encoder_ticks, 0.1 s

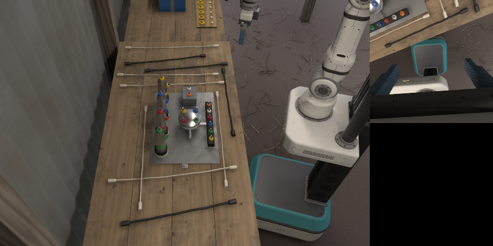R joints 9 -5 109 0 76 -9, 425 -58 1226, 0 0 -100, 0 -100 0, 110. Torso joints 531. Base. Camera 337 1122 2057, 18 -61 -77, -96 -28 0
2151,1990,3291,2048,2910,1945,110,531,0,0,2048

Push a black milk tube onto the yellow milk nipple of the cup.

2127,2001,3323,2063,2892,2004,70,531,2,0,2048
